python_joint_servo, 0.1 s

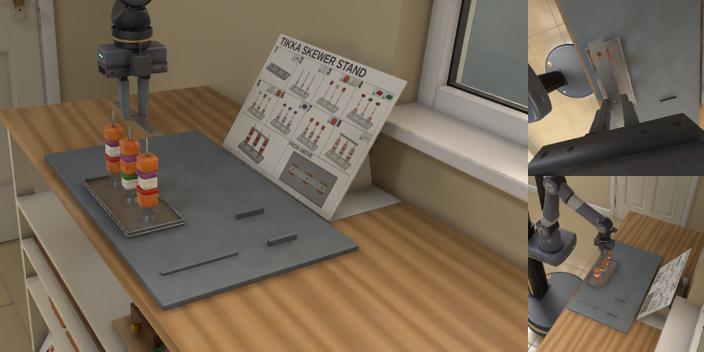R joints 6 23 89 0 68 85, 471 -40 198, 0 0 -100, 100 -1 0, 22. Torso joints 532. Base. Camera 56 -1072 585, 51 75 -42, 84 -54 6
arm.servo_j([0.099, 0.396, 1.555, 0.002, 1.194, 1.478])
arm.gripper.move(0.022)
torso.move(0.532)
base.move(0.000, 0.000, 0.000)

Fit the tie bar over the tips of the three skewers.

arm.servo_j([0.103, 0.380, 1.594, 0.002, 1.173, 1.477])
arm.gripper.move(0.012)
